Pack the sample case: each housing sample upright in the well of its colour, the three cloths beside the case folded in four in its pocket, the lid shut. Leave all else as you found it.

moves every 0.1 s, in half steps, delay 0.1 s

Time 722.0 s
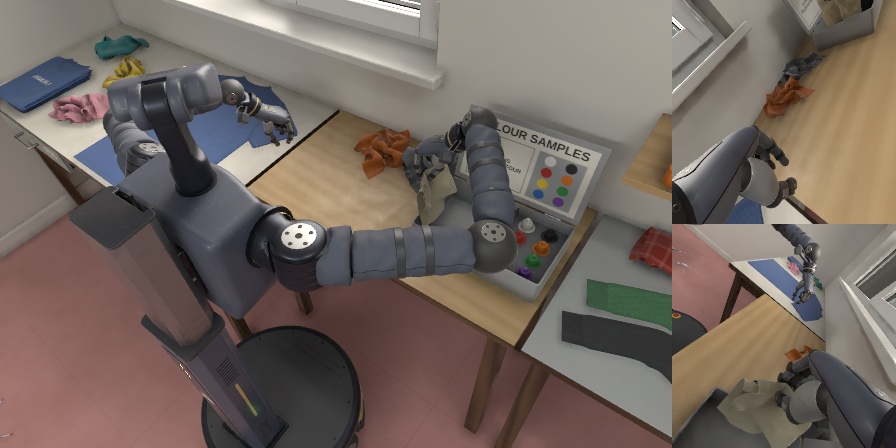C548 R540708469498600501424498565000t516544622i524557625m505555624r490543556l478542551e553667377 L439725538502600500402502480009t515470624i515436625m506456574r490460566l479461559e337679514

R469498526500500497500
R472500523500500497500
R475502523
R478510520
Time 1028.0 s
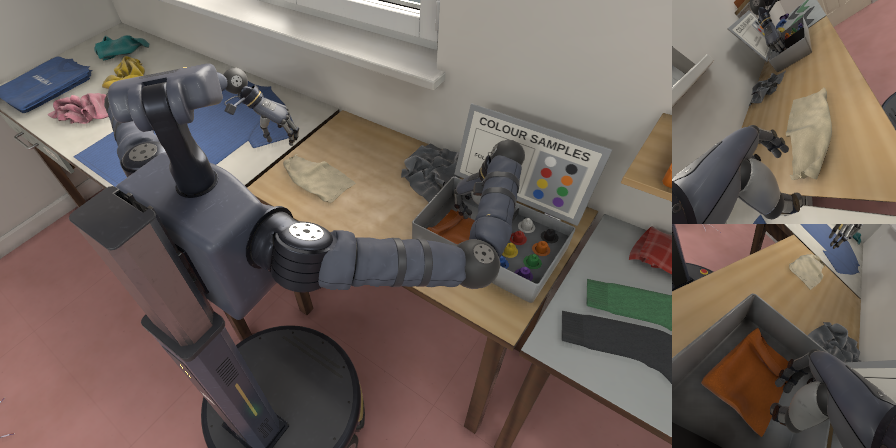C548 R570738458519597483426525563020t515529625i524563625m506563625r490540566l479539559e550688382 L436726542500600500403500525060t515490624i524416625m506416626r490459566l479461560e343667519

R500512500499500499500t501511497i499494498m500495498r500501498l500500498
R500516500t500501500i500500501m501500500r501500500l500500501
R497516503i501502501m500501501r500500501l500500501
R494512503r500500501
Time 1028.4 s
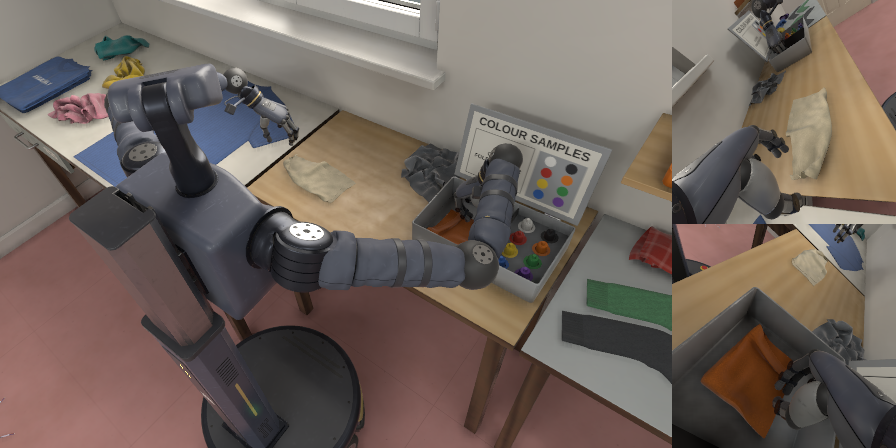C548 R570741458520596483427526563010t516535623i523560625m506560625r490540565l479539559e550689383 L436726542500600500403500525060t515490624i524416625m506416626r490459566l479461560e343667519

R492506506i500501500
R489502509
R487500510t500499500
R487500510
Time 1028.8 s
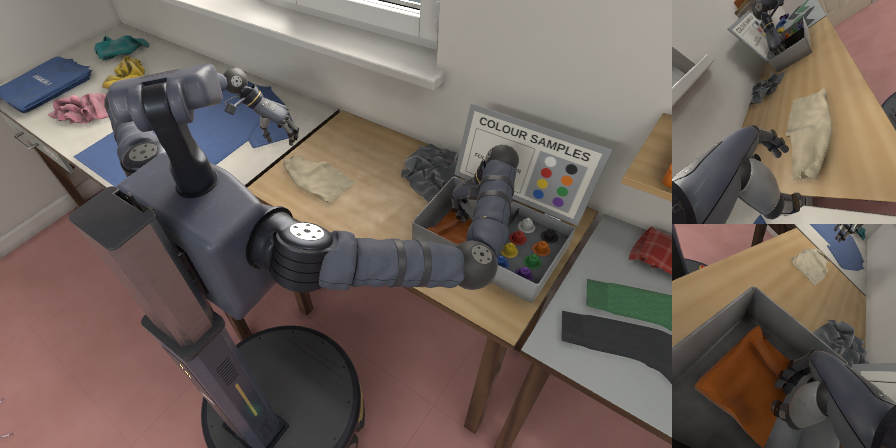C548 R568742460520596483427526563015t515532624i524562626m506562625r490540566l479539560e550690383 L436726542500600500403500525060t515490624i524416625m506416626r490459566l479461560e343667519

R489500511
R487500510
R487500510
R487500510
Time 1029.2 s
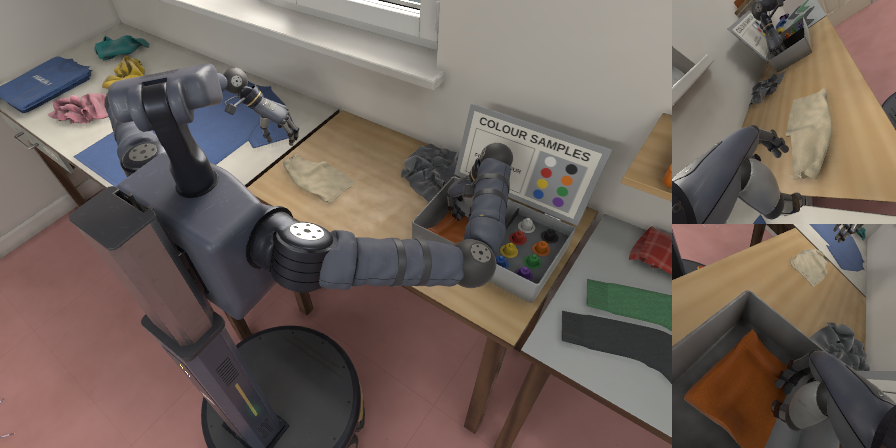C548 R566742462520596483427526563016t515531624i524562626m506562625r490540566l479539560e549690385 L437726542500600500403500525060t515490624i524416625m506416626r490459566l479461560e343667519

R487500510
R487500510
R487500510
R490500510
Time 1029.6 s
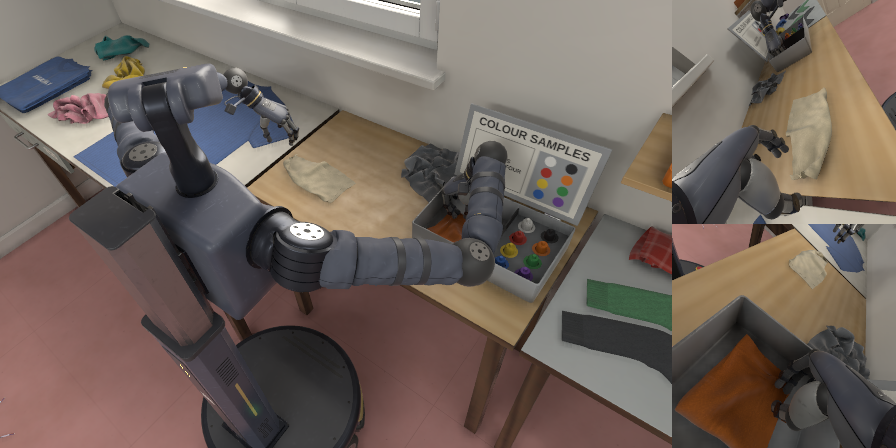C548 R563742464520596483427526563016t515531624i524562626m506562625r490540566l479539560e549691386 L436726542500600500403500525060t515490624i524416625m506416626r490459566l479461560e343667519

R492498509
R493494507e501492501
R493488504
R492478506
